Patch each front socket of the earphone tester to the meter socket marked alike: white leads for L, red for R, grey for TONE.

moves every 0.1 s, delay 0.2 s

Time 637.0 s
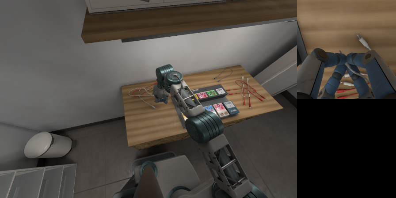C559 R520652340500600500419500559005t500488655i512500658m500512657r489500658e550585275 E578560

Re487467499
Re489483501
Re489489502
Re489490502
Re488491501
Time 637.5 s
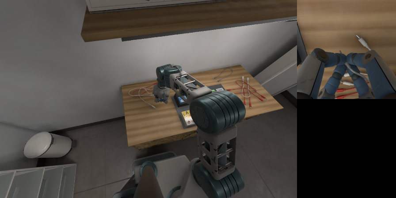C559 R520651340499600500419499558005t500488655i512500658m500512657r489500658e544558277 E578560

Re487492501
Re486493500
Re486494500
Re486495499
Re485496499
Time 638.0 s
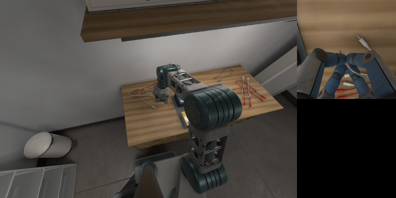C559 R520651340500600500419500558005t500488655i512500658m500512657r489500658e538554277 E578560

R500499499e486497499
R499498499e490498498
R498496499
R496494498
R494492497
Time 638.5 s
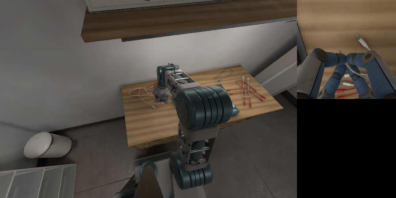C559 R520651339500600500419500558005t500488655i512500658m500512657r489500658e531552277 E578560

R492488496501498500500
R490485496503496501500
R488481494508492502500
R487478492512488504500
R487474489516483504500
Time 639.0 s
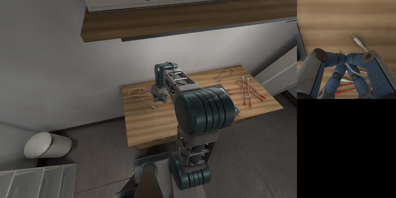C559 R516646338499600502417498556005t500488655i512500658m500512657r489500658e530550273 E578560

R487471487519481504500
R485468485522479503500
R485466483524479501500
R487464482525479499500
R488462480525480498500
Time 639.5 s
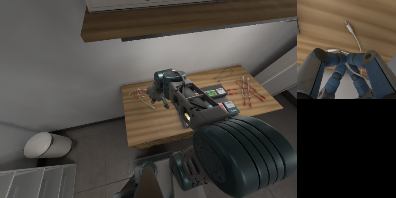C559 R509632333488595531405480526005t500488655i512500658m500512657r489500658e536542249 E578560

R489461479524482497500
R490461479522485496500e524519448
R493460479520488496500e523523454
R494459479516490496500e523526462
R496459478509494498500e518524474
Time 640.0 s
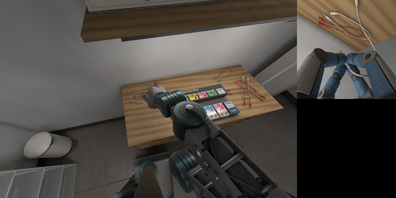C559 R502611324476574563403483483005t500488655i512500658m500512657r489500658e548546220 E578560

R497459479e511519483
R498458479500500500500e504514488
R499458479e498511491
R500458480e492508492
R500459481
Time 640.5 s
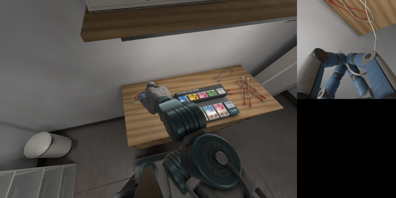C559 R500590313472564571405490472005t500488655i512500658m500512657r489500658e556558206 E578560

R500461482
R500463483
R501466485
R501469487
R501473489
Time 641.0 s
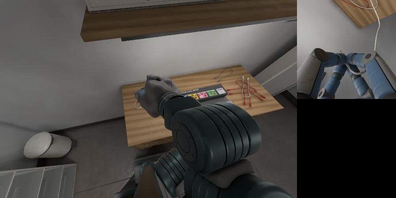C559 R500569302472564571405490472005t500488655i512500658m500512657r489500658e549560201 E578560

R500477490
R500481492
R500500500
hold
hold
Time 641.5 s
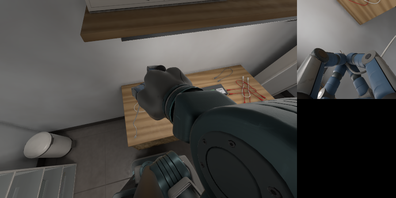C559 R501555296472565571405490472005t500488655i512500658m500512657r489500658e540558199 E578560

hold
hold
hold
hold
hold
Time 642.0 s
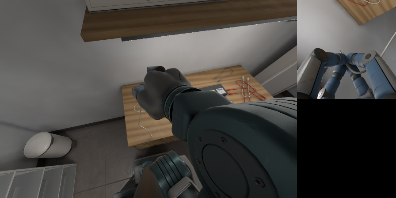C559 R501557297472565571405490472005t500488655i512500658m500512657r489500658e542558199 E578560

hold
hold
hold
hold
hold
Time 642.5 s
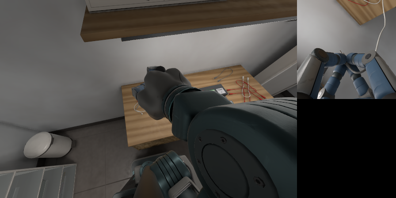C559 R501557297472565571405490472005t500488655i512500658m500512657r489500658e542558199 E578560

hold
hold
hold
hold
hold
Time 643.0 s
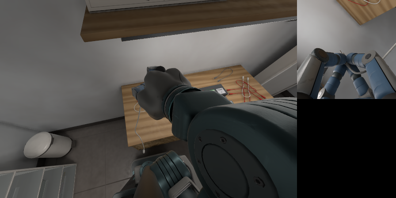C559 R501557297472565571405490472005t500488655i512500658m500512657r489500658e542558199 E578560

hold
hold
hold
hold
hold
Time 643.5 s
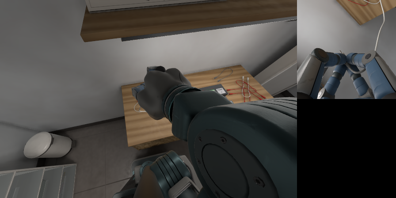C559 R501557297472565571405490472005t500488655i512500658m500512657r489500658e542558199 E578560

hold
hold
hold
hold
hold
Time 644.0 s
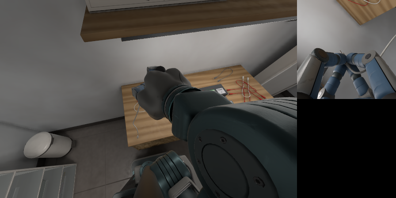C559 R501557297472565571405490472005t500488655i512500658m500512657r489500658e542558199 E578560

hold
hold
hold
hold
hold
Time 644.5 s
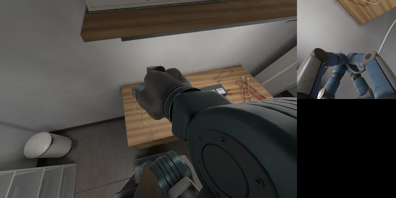C559 R501557297472565571405490472005t500488655i512500658m500512657r489500658e542558199 E578560

hold
hold
hold
hold
hold
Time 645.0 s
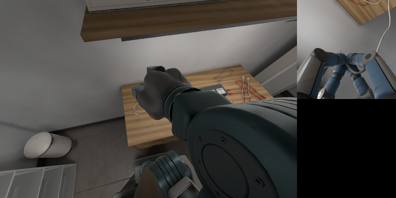C559 R501557297472565571405490472005t500488655i512500658m500512657r489500658e542558199 E578560

hold
hold
hold
hold
hold
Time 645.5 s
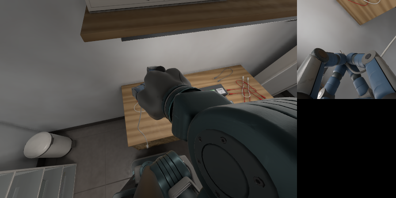C559 R501557297472565571405490472005t500488655i512500658m500512657r489500658e542558199 E578560

hold
hold
hold
hold
hold
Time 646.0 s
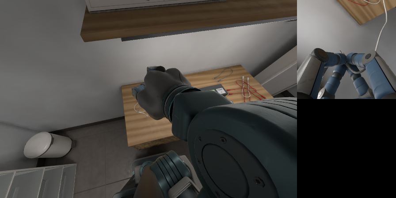C559 R501557297472565571405490472005t500488655i512500658m500512657r489500658e542558199 E578560

hold
hold
hold
hold
hold
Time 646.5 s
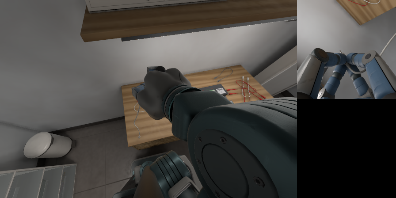C559 R501557297472565571405490472005t500488655i512500658m500512657r489500658e542558199 E578560

hold
hold
hold
hold
hold
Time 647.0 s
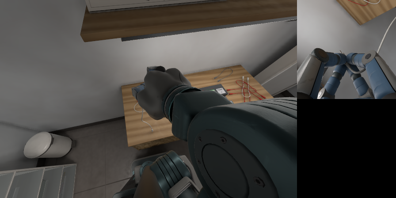C559 R501557297472565571405490472005t500488655i512500658m500512657r489500658e542558199 E578560

hold
hold
hold
hold
hold
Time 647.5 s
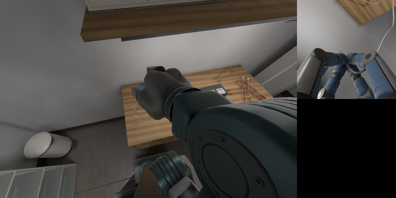C559 R501557297472565571405490472005t500488655i512500658m500512657r489500658e542558199 E578560

hold
hold
hold
hold
hold
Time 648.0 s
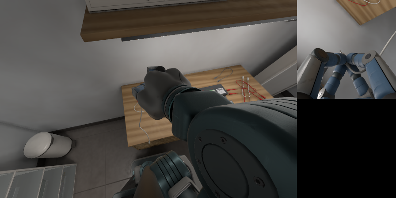C559 R501557297472565571405490472005t500488655i512500658m500512657r489500658e542558199 E578560

hold
hold
hold
hold
hold
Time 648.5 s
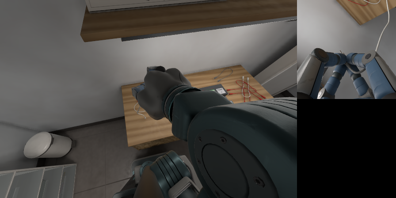C559 R501557297472565571405490472005t500488655i512500658m500512657r489500658e542558199 E578560

hold
hold
hold
hold
hold
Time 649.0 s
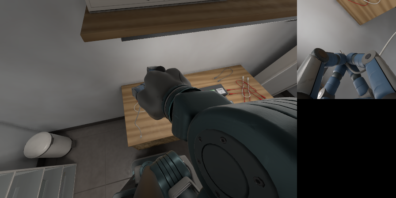C559 R501557297472565571405490472005t500488655i512500658m500512657r489500658e542558199 E578560

R501503500
R502507501499500500500
R503508501498500499500
R503508501
R502508501498500499500
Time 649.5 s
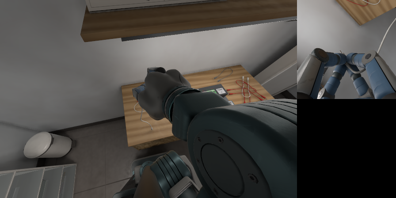C559 R501559298472565571405490472005t500488655i512500658m500512657r489500658e543559199 E578560

R503508501
R503509501498500499500
R502508501498500499500
R502508501497500499500
R502508501497500499500
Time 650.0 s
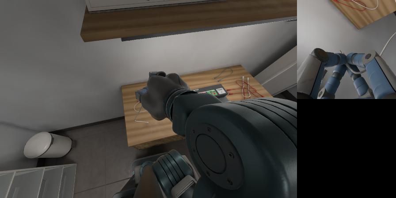C559 R502563298473568569404490472005t500488655i512500658m500512657r489500658e544559200 E578560

R502508501498500499500
R502508501498500499500
R503508501498500499500
R503509501498500499500
R502509501498500499500
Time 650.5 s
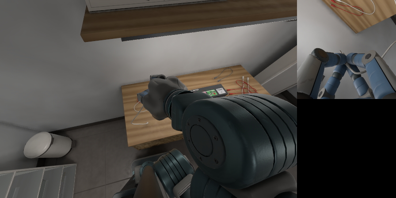C559 R504568299475571566404491473005t500488655i512500658m500512657r489500658e546559201 E578560

R502508501498500500500
R503508502498500500500
R503508501
hold
hold
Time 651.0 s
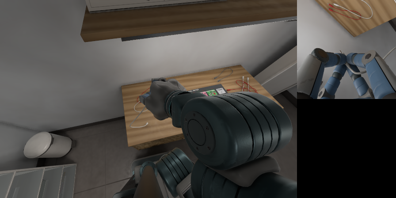C559 R505572299475574563404491473005t500488655i512500658m500512657r489500658e549559202 E578560

R500500500
hold
hold
R505508502498500500500
R509518505497501502500
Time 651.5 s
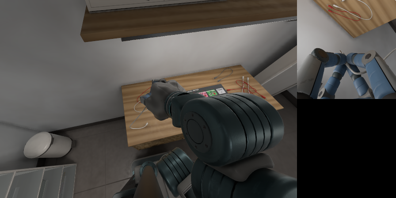C559 R505574299475574563404491473005t500488655i512500658m500512657r489500658e550559202 E578560

R516527509496502504500
R519533511494502505500
R522538512492502506500
R524541512491503508500
R524541511489504509500
